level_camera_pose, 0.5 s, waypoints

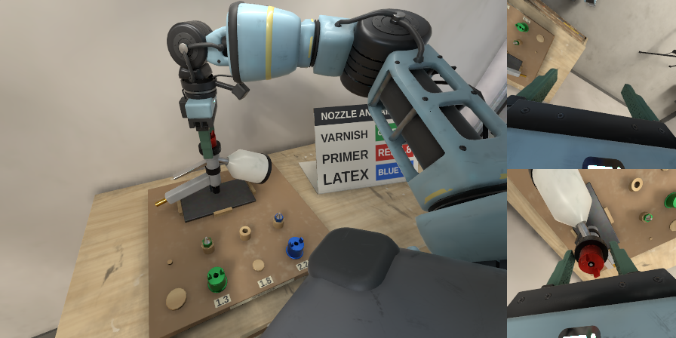R -105 256 426, 1 100 1, 6 1 -100, 60. L -312 39 -40, 0 100 0, -70 0 -71, 110. Base. Head -46 38. Camera 458, 0 61 79, 100 0 0
R474564357501600501506501400060 L422510240500600500430500429110 B500500500 E500500

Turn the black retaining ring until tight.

R474564357501600500560500420058
